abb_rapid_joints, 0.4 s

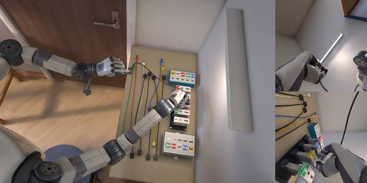R joints 39 20 14 73 8 -61 -59, 705 -529 933, 26 -63 -73, 92 38 0, 21, tips 15 29 124, 24 65 125, 6 65 125, -10 40 66, -21 39 59. L joints 86 9 -98 84 -69 -32 140, 607 -233 1163, 58 -77 -27, 2 35 -94, 0, tips 16 -35 124, 17 -53 126, 7 -45 63, -10 -43 56, -22 -42 51. Torso joints 702. Base. Camera 207 -480 2000, 37 17 -91, 50 -86 4
T_ROB_R: MoveAbsJ [38.9,20.2,14.3,72.6,7.8,-60.8,-58.5], vmax, fine, tool0;
T_ROB_R: g_MoveTo 21.2;
T_ROB_R: Set_thumb [15.0,28.8,124.1];
T_ROB_R: Set_index [23.7,65.0,125.5];
T_ROB_R: Set_middle [6.1,64.8,125.3];
T_ROB_R: Set_ring [-10.1,40.1,66.1];
T_ROB_R: Set_little [-21.4,39.0,59.1];
T_ROB_L: MoveAbsJ [85.7,9.4,-98.1,83.9,-68.7,-32.3,140.5], vmax, fine, tool0;
T_ROB_L: g_MoveTo 0.0;
T_ROB_L: Set_thumb [16.1,-35.3,123.6];
T_ROB_L: Set_index [17.1,-52.8,126.0];
T_ROB_L: Set_middle [6.5,-44.8,63.1];
T_ROB_L: Set_ring [-9.9,-43.3,55.6];
T_ROB_L: Set_little [-21.8,-41.6,51.0];
Set_torso [701.6];
Set_base [0.0,0.0,0.0];

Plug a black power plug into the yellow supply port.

T_ROB_R: MoveAbsJ [30.1,17.5,14.8,94.8,6.7,-73.9,-54.4], vmax, fine, tool0;
T_ROB_R: g_MoveTo 21.7;
T_ROB_R: Set_thumb [15.1,28.2,124.1];
T_ROB_R: Set_index [23.5,65.1,125.4];
T_ROB_R: Set_middle [6.2,65.3,125.7];
T_ROB_R: Set_ring [-10.1,40.8,66.3];
T_ROB_R: Set_little [-21.1,39.0,59.1];
T_ROB_L: MoveAbsJ [85.8,9.6,-99.6,83.0,-72.6,-33.4,136.8], vmax, fine, tool0;
T_ROB_L: Set_thumb [19.2,-60.2,112.7];
T_ROB_L: Set_index [21.2,-26.5,113.3];
T_ROB_L: Set_middle [6.5,-44.8,63.0];
T_ROB_L: Set_ring [-10.3,-42.7,55.6];
T_ROB_L: Set_little [-21.4,-41.5,51.0];
Set_base [0.0,-0.1,0.0];
